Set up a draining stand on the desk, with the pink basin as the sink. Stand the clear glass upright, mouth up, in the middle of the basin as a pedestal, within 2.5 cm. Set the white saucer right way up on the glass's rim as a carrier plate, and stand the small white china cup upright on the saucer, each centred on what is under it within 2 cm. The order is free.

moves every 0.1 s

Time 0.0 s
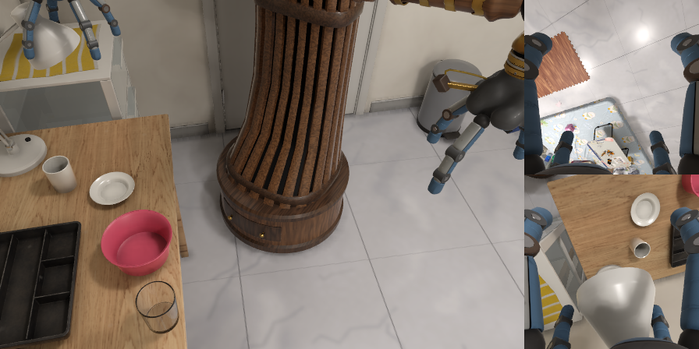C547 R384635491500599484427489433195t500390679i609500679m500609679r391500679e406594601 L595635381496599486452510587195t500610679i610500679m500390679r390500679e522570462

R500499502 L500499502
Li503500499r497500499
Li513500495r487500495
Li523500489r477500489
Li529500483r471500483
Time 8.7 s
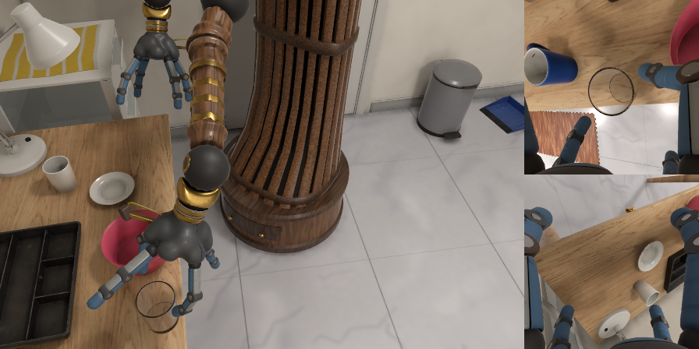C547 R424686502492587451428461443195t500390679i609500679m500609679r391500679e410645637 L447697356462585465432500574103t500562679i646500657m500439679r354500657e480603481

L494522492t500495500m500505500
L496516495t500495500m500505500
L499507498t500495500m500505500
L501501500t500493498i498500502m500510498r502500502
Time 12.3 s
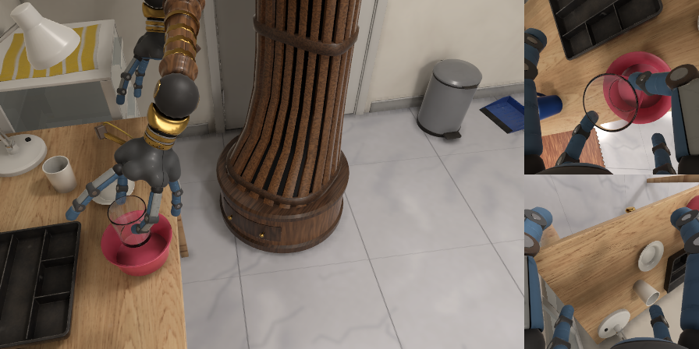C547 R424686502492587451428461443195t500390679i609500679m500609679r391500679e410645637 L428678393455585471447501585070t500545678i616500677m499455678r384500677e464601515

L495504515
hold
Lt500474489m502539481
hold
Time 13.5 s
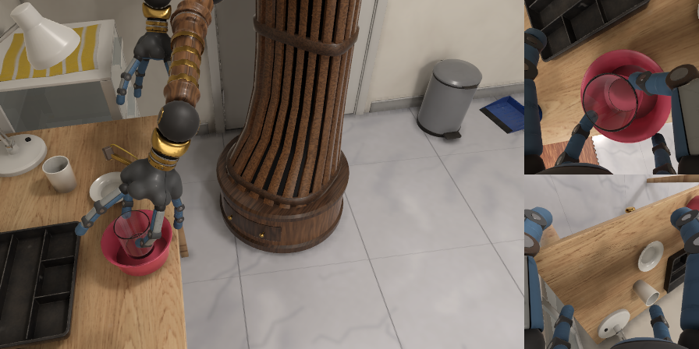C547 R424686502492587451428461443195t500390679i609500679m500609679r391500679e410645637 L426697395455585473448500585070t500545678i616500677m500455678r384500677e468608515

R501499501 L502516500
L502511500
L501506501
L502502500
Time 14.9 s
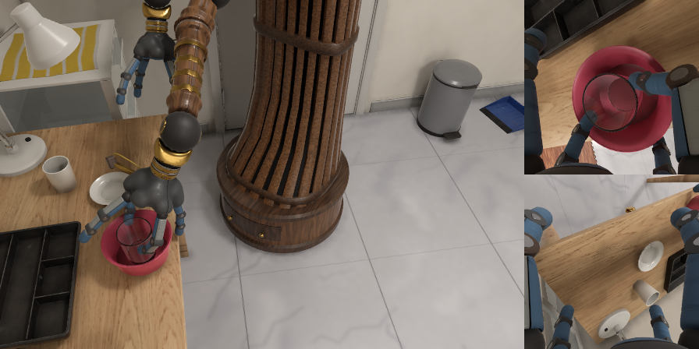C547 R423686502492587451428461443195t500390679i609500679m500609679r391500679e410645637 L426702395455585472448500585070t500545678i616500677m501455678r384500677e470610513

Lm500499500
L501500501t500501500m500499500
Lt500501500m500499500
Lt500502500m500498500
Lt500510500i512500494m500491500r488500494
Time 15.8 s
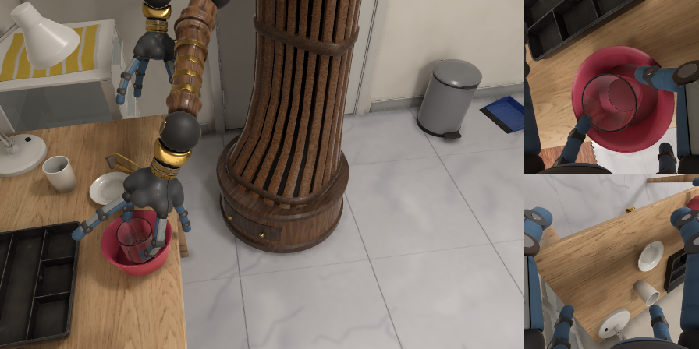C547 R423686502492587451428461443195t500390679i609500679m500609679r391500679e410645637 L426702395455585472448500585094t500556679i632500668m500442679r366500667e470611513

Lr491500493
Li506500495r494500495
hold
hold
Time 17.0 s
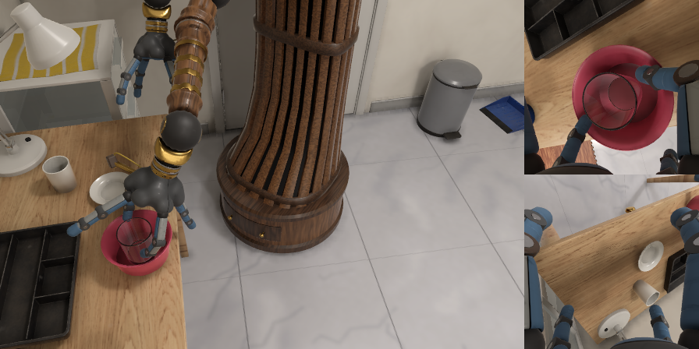C547 R423686502492587451428461443195t500390679i609500679m500609679r391500679e410645637 L427700395455585472448500585095t500557679i646500658m500443678r356500660e470610514

L507457504r497500497e487483509
L508452505e486480509
L507456504e489483507
L506466503e492487504
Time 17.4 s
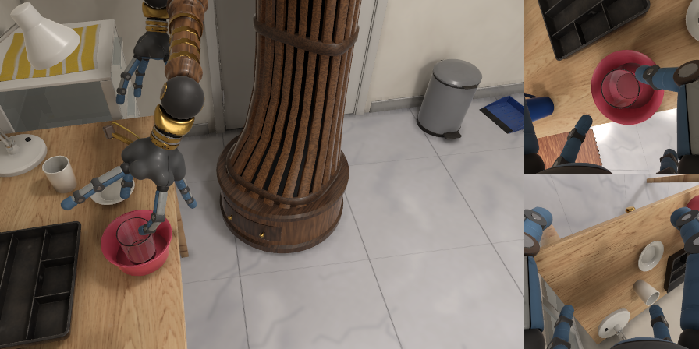C547 R423686502492587451428461443195t500390679i609500679m500609679r391500679e410645637 L430681397455585472448501585095t500557679i646500658m500443678r356500660e464603519

L504481502
L502493500
hold
hold
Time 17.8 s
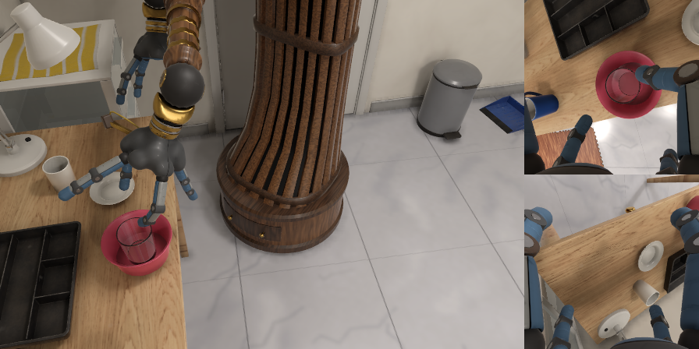C547 R423686502492587451428461443195t500390679i609500679m500609679r391500679e410645637 L431676397455585472448500585095t500557679i646500658m500443678r356500660e463601520

L501499501
Lt500508502i495500504m500493502r502500501
Lt500525505i484500512m500476505r513500510
Lt500541502i472500517m500459502r525500515
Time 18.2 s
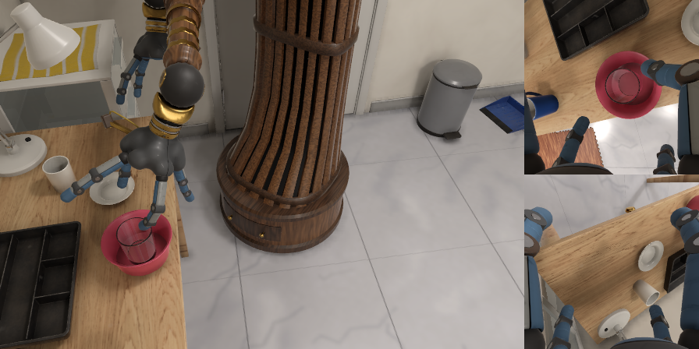C547 R423686502492587451428461443195t500390679i609500679m500609679r391500679e410645637 L430676397455585472448500585126t500574683i636500665m500428683r367500668e463601520

Lt500539499i470500517m500457498r527500514
Lt500527496m500470496r520500508
Lt500514497
Lt500506498
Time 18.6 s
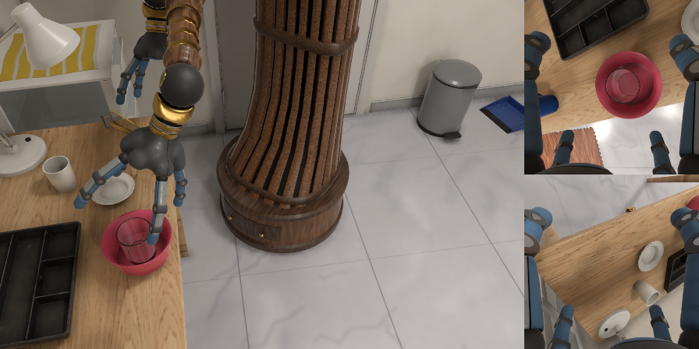C547 R423686502492587451428461443195t500390679i609500679m500609679r391500679e410645637 L430676397455585472448500585195t500609680i611500679m500391680r390500679e463601520

hold
Li499500500
L500500502t500494500i496500500m500502499r503500500
L494502511501500498500t500488500i491500500m500508500r509500500
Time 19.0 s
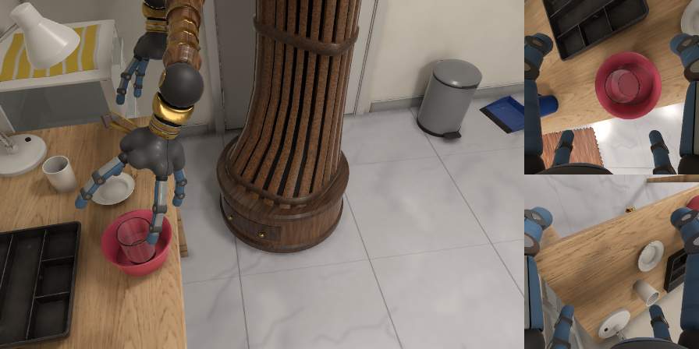C547 R423686502492587451428461443195t500390679i609500679m500609679r391500679e410645637 L430676398456585473448500585194t500606679i608500679m500392679r393500679e463601520

L486506521503500495500t500488500i489500500m500511500r512500500
L478508530505500492500t500491500i489500500m500511500r511500500
L474510535506500491500t500494500i489500500m500510500r511500500e494492515
L473511537506500490500t500495500i490500500m500510500r511500500
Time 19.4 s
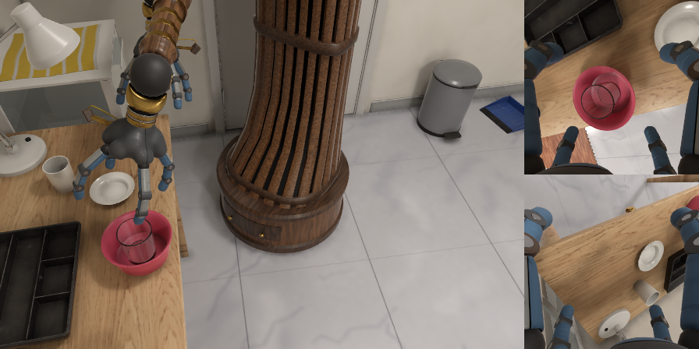C547 R423686502492587451428461443195t500390679i609500679m500609679r391500679e410645637 L420681412466592479448500585168t500594679i593500679m500406679r407500679e461599527

L473512538506500490500t500496500i490500500m500510500r511500500
L473512537506500490500t500494500i489500500m500510500r511500500
L473513537507500490500t500493500i491500500m500510500r504500500
L473514537507500490500t500492500i496500500m500504500r505500500e498494498
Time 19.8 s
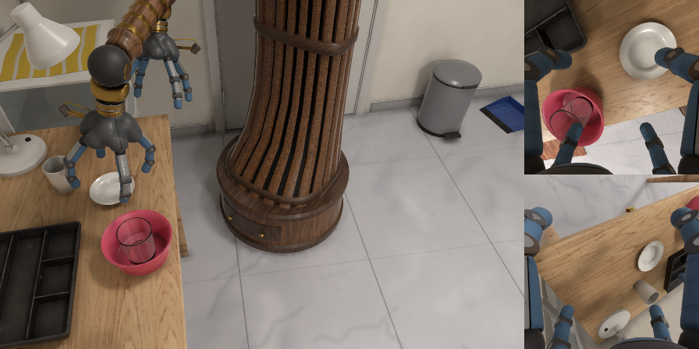C547 R424686502492587451428461443195t500390679i609500679m500609679r391500679e410645637 L408687429482598488448500585148t500586679i581500679m500418679r418500679e460598532

L474517536506500491500t500492500i497500500m500504500e498495493
L476521533506500491500t500499500i492500500m500507500r510500500
L480525529506500491500t500502500i499500500m500501500r501500500
L487526518505500493500t500498500m500500499
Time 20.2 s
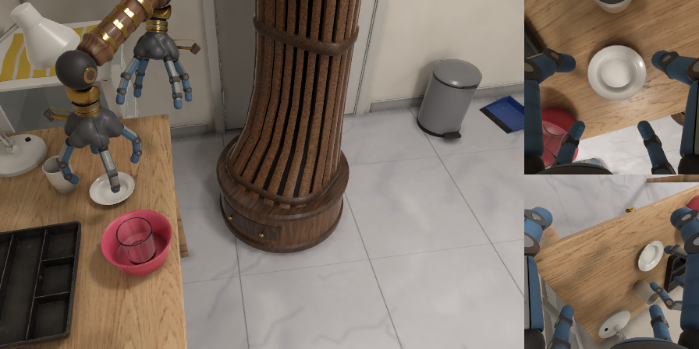C547 R423686502492587451428461443195t500390679i609500679m500609679r391500679e410645637 L398698443497600497448501585141t500583679i577500679m500422679r423500679e460597527

L495523507504500495500i503500500
L501513502
hold
hold
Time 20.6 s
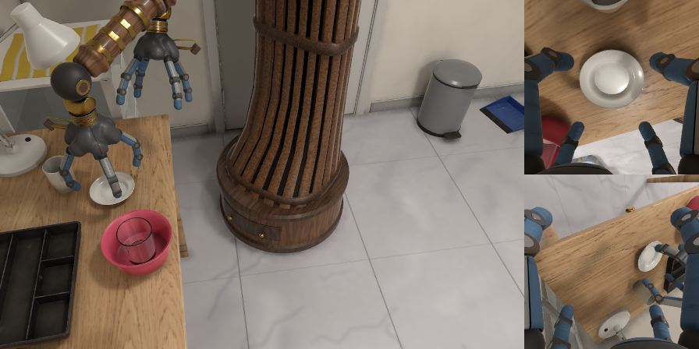C547 R424686502492587451428461443195t500390679i609500679m500609679r391500679e410645637 L397703444500600499447501585139t500580679i579500679m500421678r421500679e462599520

hold
L501499500
hold
L501505500
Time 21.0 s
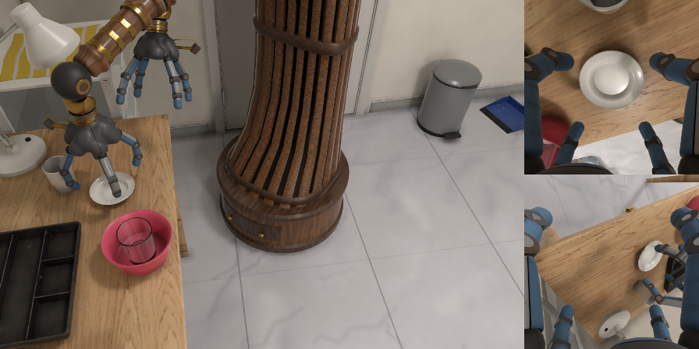C547 R423686502492587451428461443195t500390679i609500679m500609679r391500679e410645637 L397703444500600499447501585139t500580679i579500679m500421678r421500679e462599520

L502514500
L502522500
L502527499
L502525500t500495500i496500500m500505501r505500500
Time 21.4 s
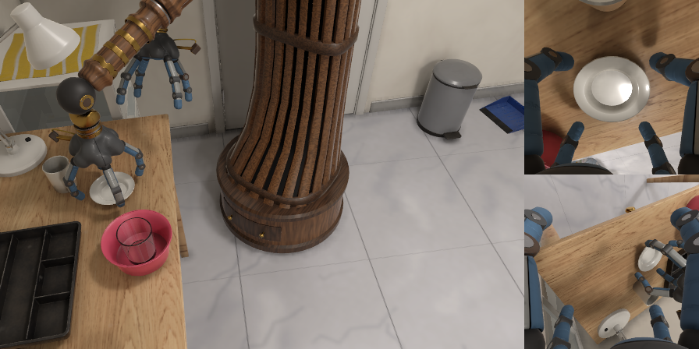C547 R423686502492587451428461443195t500390679i609500679m500609679r391500679e410645637 L397713444500600499447501585139t500580679i579500679m500421678r421500679e465603514

L502518500
L502510500
L502503501t500499500i498500500m500503500r503500500
Lt500498500i496500500m500504500r504500500
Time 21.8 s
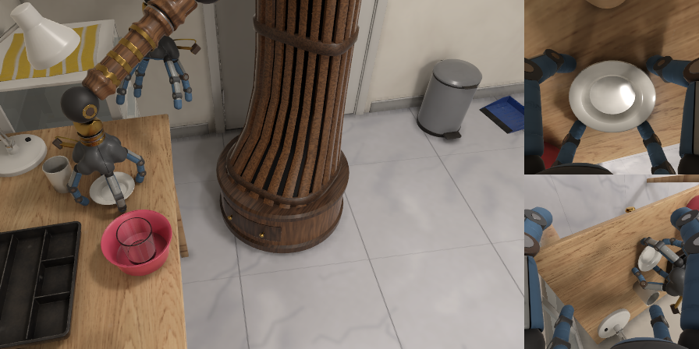C547 R423686502492587451428461443195t500390679i609500679m500609679r391500679e410645637 L397719444500600499447501585129t500575679i575500679m500426679r426500679e468605509

Lt500500499i499500500m500501500r501500500
Lt500497500i497500500m500503500r503500500
Lt500499500i500500499m500498500r499500500
Lt500499500
L502498500t500501500i501500500r498500500
L502498500
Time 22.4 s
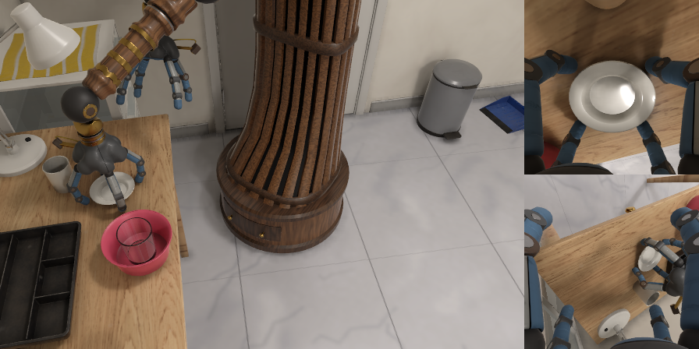C547 R423686502492587451428461443195t500390679i609500679m500609679r391500679e410645637 L397718444500600499447501585127t500573679i574500679m500426679r427500679e468605509

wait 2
Lt500495500i494500500m500505500r505500500
Li490500500m500510500
Lt500495500i495500500m500505500r505500500
Lt500495500i495500500m500505500r505500500
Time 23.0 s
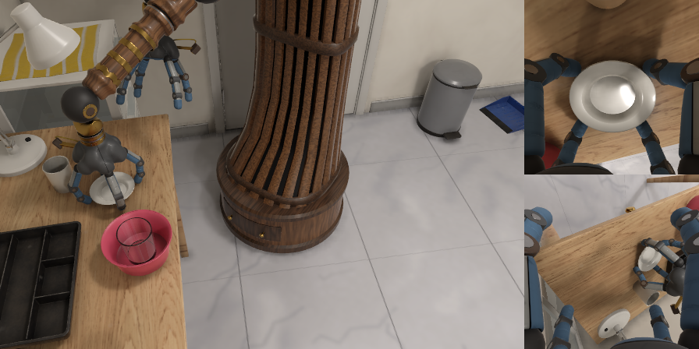C547 R423686502492587451428461443195t500390679i609500679m500609679r391500679e410645637 L397718444500600499447501585116t500569679i567500679m500433679r431500679e468605509

Lt500495500i497500500m500503500r505500500
Lt500498500r503500500
Li497500499m500503499
Lt500497499i495500499m500505499r504500499
hold
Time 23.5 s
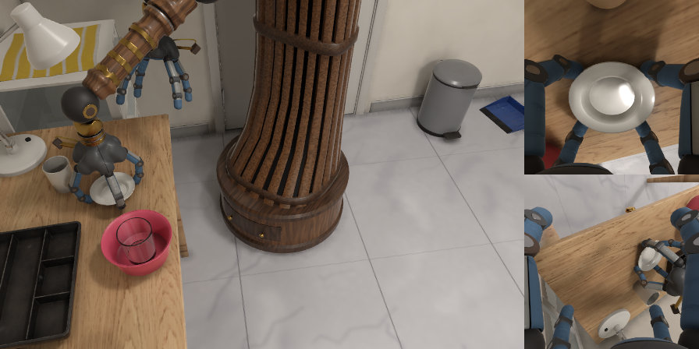C547 R423686502492587451428461443195t500390679i609500679m500609679r391500679e410645637 L397718444500600499447501585109t500565679i564500678m500436679r435500679e468605509

Li497500500
Lt500498500r502500500
Li497500500
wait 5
L502484501
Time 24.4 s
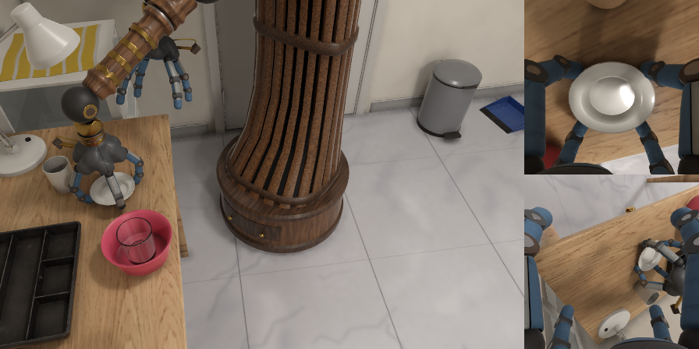C547 R423686502492587451428461443195t500390679i609500679m500609679r391500679e410645637 L397718444500600499447500585109t500565679i563500679m500436679r435500679e468605509

L503469499e488487516
L507459493500499500500e486482515
L513456483500497499500
L519459472500497499500
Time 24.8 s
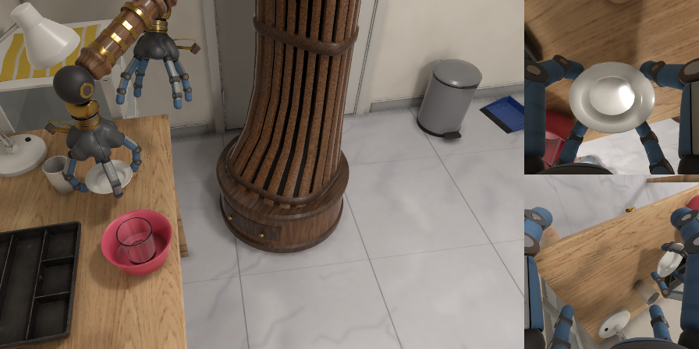C547 R423686502492587451428461443195t500390679i609500679m500609679r391500679e410645637 L400700438499600499445500584109t500565679i563500679m500436679r435500679e462599518

L523466463501497500500
L526474458501496500500
L527479456500496499500e504489467
L528483456500497499500e507489465
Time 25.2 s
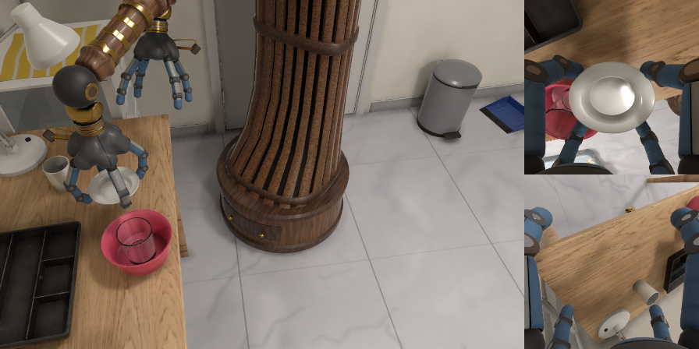C547 R424686502492587451428461443195t500390679i609500679m500609679r391500679e410645637 L411690419500600500441500581109t500565679i563500679m500436679r435500679e462593509

L528486456500497500500e510491463
L528491456499497500500e513494460
L527495457499497500500e516496457
L523500464500497500500
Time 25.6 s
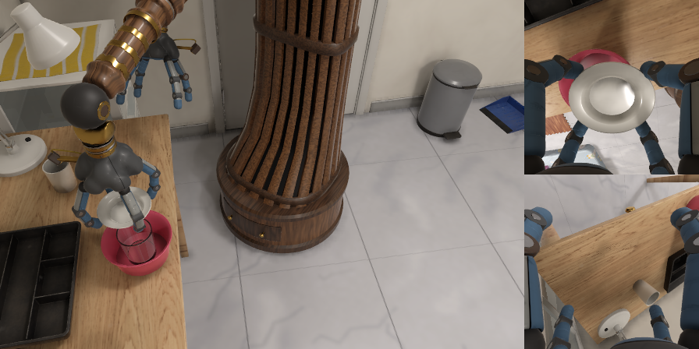C547 R423686502492587451428461443195t500390679i609500679m500609679r391500679e410645637 L423687399500600500437500578109t500565679i563500679m500436679r435500679e467590493

L518502474
L510501487499499501500
hold
hold
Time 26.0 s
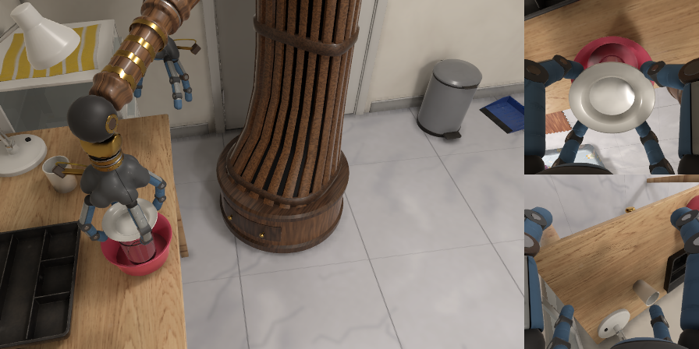C547 R423686502492587451428461443195t500390679i609500679m500609679r391500679e410645637 L426688394500600500436500577109t500565679i563500679m500436679r435500679e470590486

hold
hold
hold
L502499500
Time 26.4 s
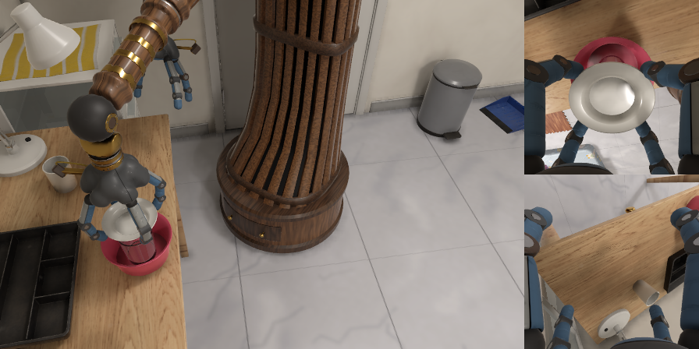C547 R423686502492587451428461443195t500390679i609500679m500609679r391500679e410645637 L426688394500600499436500577109t500565679i563500679m500436679r435500679e470591486

L502500500
Lt500497500i497501500m500503500r503501500
hold
hold
L501504501
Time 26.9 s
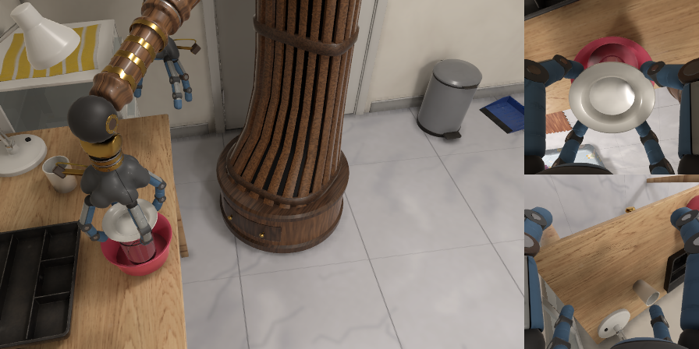C547 R423686502492587451428461443195t500390679i609500679m500609679r391500679e410645637 L426688394500600499436500577109t500565679i564500679m500436679r436500679e470591486

L500510501
L501512501
L501510500
L501506501
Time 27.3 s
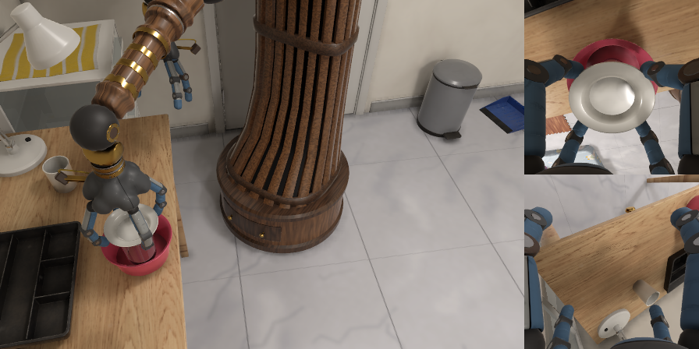C547 R423686502492587451428461443195t500390679i609500679m500609679r391500679e410645637 L425693394500600499436500577109t500565679i563500679m500436679r436500679e473593483

L501504501
L502501501
hold
hold
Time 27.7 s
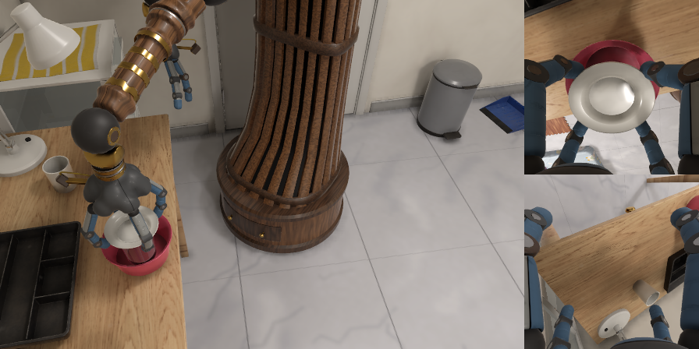C547 R423686502492587451428461443195t500390679i609500679m500609679r391500679e410645637 L425695394500600499436500577109t500565679i563501679m500436679r436500679e474593483

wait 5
Lt500499500i499500500m500502500r501500500
Lt500501500i499500500m500501500r501500500
Li501500500m500499500r499500500
Lt500502500i502500500m500498500r498500500
Lt500502500i503500500m500497500r497500500
Lt500503500i503500500m500497500r497500500
Lt500508500i509500500m500492500r492500500
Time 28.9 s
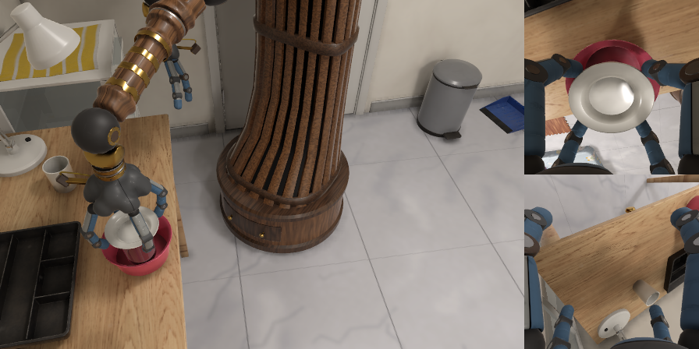C547 R423686502492587451428461443195t500390679i609500679m500609679r391500679e410645637 L425695394500600499436500577115t500568679i566501679m500433679r433500679e474593483

Lt500509500i511500500m500490500r490500500
hold
hold
hold
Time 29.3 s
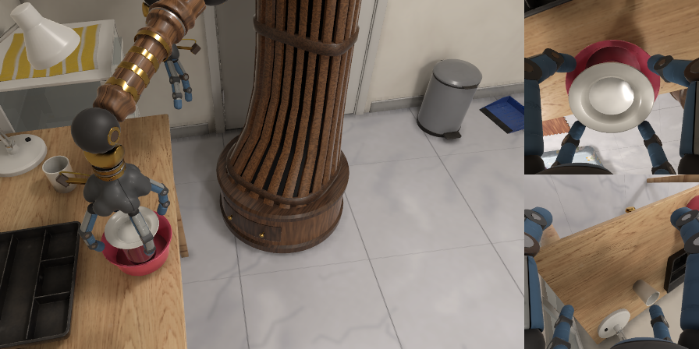C547 R423686502492587451428461443195t500390679i609500679m500609679r391500679e410645637 L425695394500600499436500577133t500576679i576501679m500424679r423500679e474593483

hold
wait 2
L501485502
L499471504
L491466513501500503500e484485517
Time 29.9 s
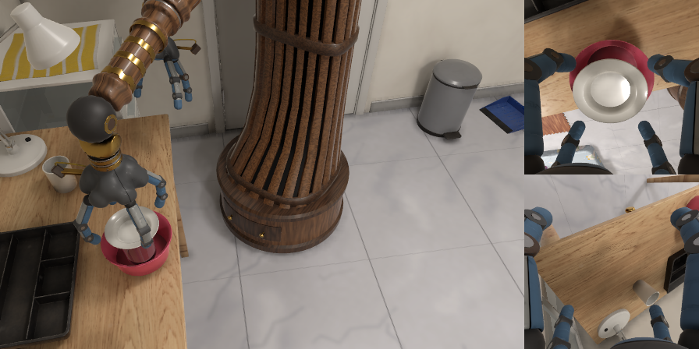C547 R423686502492587451428461443195t500390679i609500679m500609679r391500679e410645637 L424687395498600499436499577133t500576679i576501679m500424679r423500679e471591486

L483469523501500506500e480485525
L475478531501500508500e482490532
L470488535501500510500t500497500i497499500m500503500r503500500e485494531
L470496537501501511500t500492500i492499500m500508500r508500500e487497531
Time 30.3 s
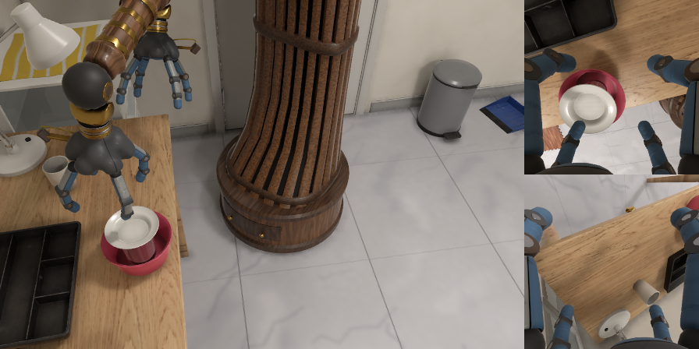C547 R423686502492587451428461443195t500390679i609500679m500609679r391500679e410645637 L412679410484599501437489577130t500575679i575500679m500425679r424500679e461587502

L469498537501501511500t500488500i488500500m500512500r512500500
L468500537502500511500t500489500i488500500m500512500r512500500
L468502537502500511500t500489500i488500500m500512500r512500500
L469503537501501511500t500496499i495500499m500505499r505500499e494499525
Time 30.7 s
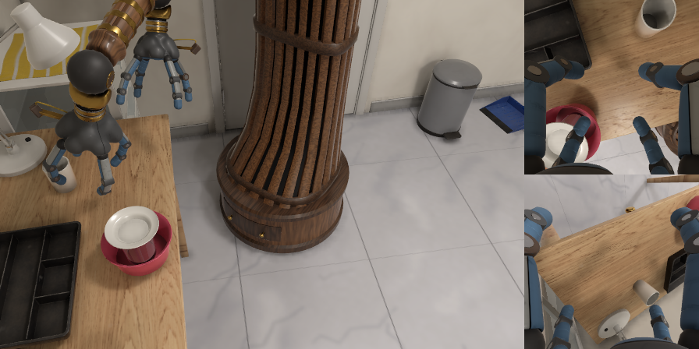C547 R423686502492587451428461443195t500390679i609500679m500609679r391500679e410645637 L396680426468595503440477577102t500561679i561500679m500439679r439500679e457587516

L469503537501501511500t500489498i484500497m500516497r516500497e495499524
L468505537501500512500t500498500i497500500m500503500r503500500e497502523
L469508536501500512500t500492499i489500498m500511498r511500498e499505520
L469512533501500511500t500503501i505500501m500495501r496500501e501507515
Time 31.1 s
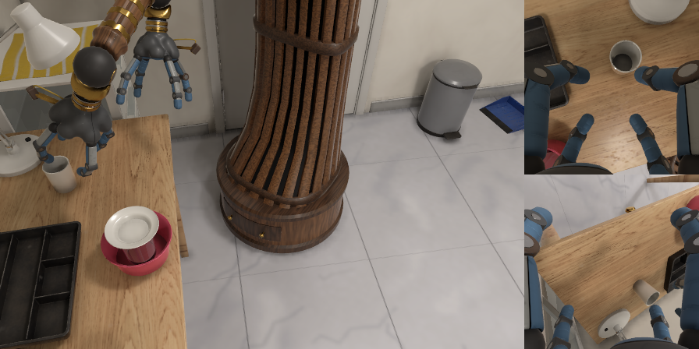C547 R423686502492587451428461443195t500390679i609500679m500609679r391500679e410645637 L381683443452588505446466577086t500554678i552500677m500448677r448500677e456587529

L471517528501501511500e503510508
L478520518501501509500t500504501
L487520508501500507500
L495512502
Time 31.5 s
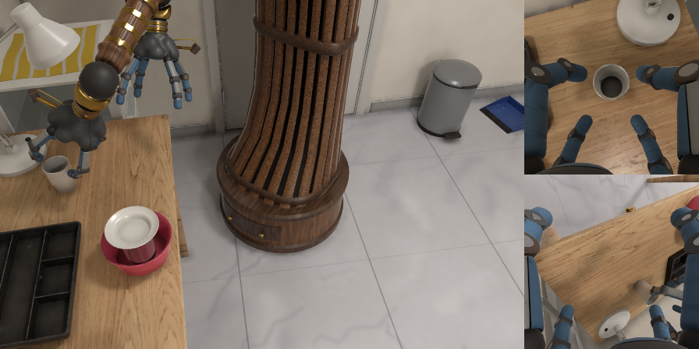C547 R423686502492587451428461443195t500390679i609500679m500609679r391500679e410645637 L371691450442581507450459576096t500558679i558500678m500442678r443500678e457592530

L500503501500500502500
hold
hold
L498507500
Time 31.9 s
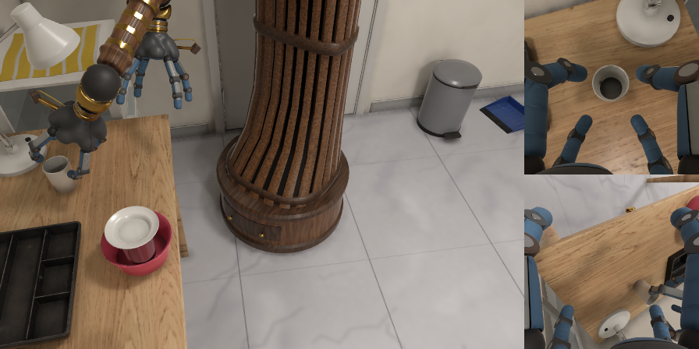C547 R423686502492587451428461443195t500390679i609500679m500609679r391500679e410645637 L371692450441581506451458577096t500558679i558500678m500442678r443500678e458592530

L494516500
L492521500
L491523501
L491522502
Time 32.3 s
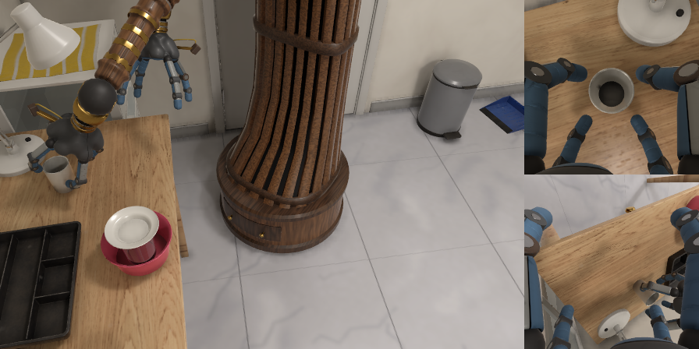C547 R423686502492587451428461443195t500390679i609500679m500609679r391500679e410645637 L366702450442581507451458577096t500558679i558500678m500442678r443500678e460597523

L492520501t500497500i498500501m500502501r502500501
L494515501t500495500i496500501m500504501r504500501
L497511501t500495500i495500500
L499505500t500495500i494500500m500505500r505500500
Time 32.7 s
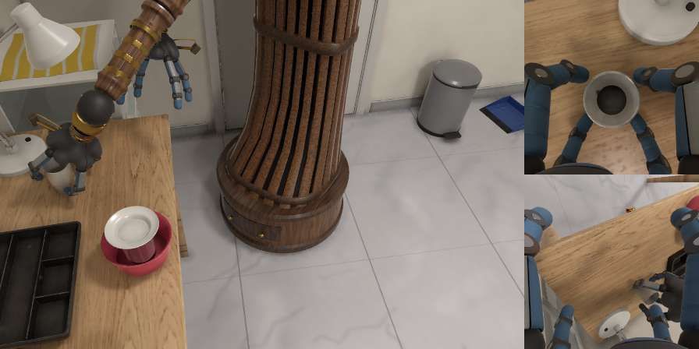C547 R423686502492587451428461443195t500390679i609500679m500609679r391500679e410645637 L363709450442581507451458577087t500553679i554500679m500446679r446500679e464601516

Lt500498499i497500499m500503499r503500499
Lt500493498i490500497m500510497r510500497
Lt500499499i498500499m500503499r503500499
Lt500495499i493500498m500508498r507500498
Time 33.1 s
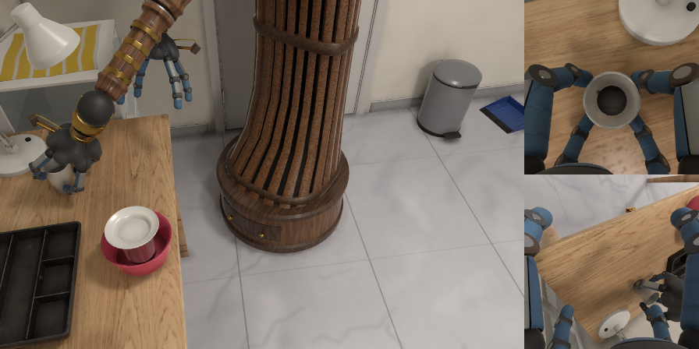C547 R423686502492587451428461443195t500390679i609500679m500609679r391500679e410645637 L363709450441581506451458577076t500548678i548500677m500452677r453500677e464602516

Lt500499502i499500502m500501502r501500502
Lt500493502i494500502m500506502r506500502
Lt500501501i500500501m500499501r499500501
Lt500493498i490500497m500510497r510500497
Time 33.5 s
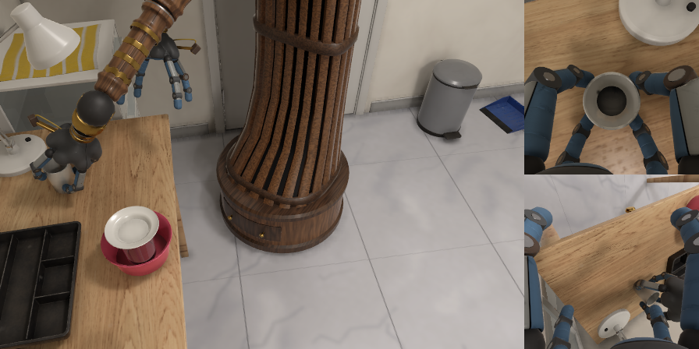C547 R423686502492587451428461443195t500390679i609500679m500609679r391500679e410645637 L363709450441581506451458577071t500546679i545500679m500455679r455500679e464602516

Lt500489495i483500493m500517493r517500493
Lt500487495i481500493m500519493r519500493
hold
hold
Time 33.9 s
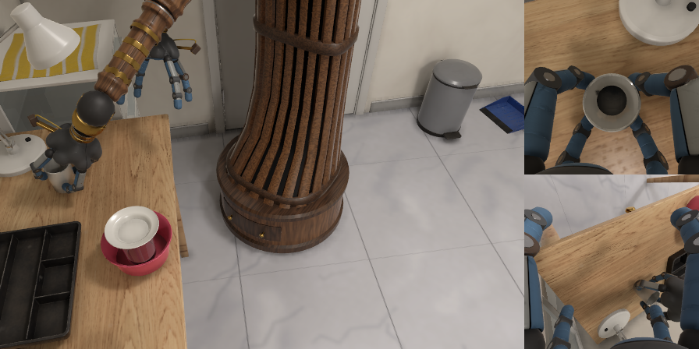C547 R423686502492587451428461443195t500390679i609500679m500609679r391500679e410645637 L363709450441581506451458577065t500543678i543499677m500458678r458501678e464602516

L502486501r518499493
L503473500i483501494e490485513
L506463497500498500500e487479516
L513460491500496499500e488479517
